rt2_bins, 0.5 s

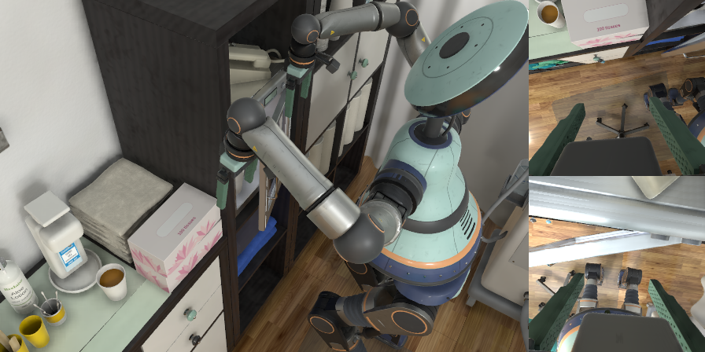R 389 33 362, 5 -2 -100, 5 -100 3, 80. L 319 412 417, 16 -3 -99, -8 -100 2, 80. Camera -102 974 1230, 36 -57 -74, -84 -54 2

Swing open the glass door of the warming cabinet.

0 106 162 115 124 104 161 0 171 199 84 119 70 109 0
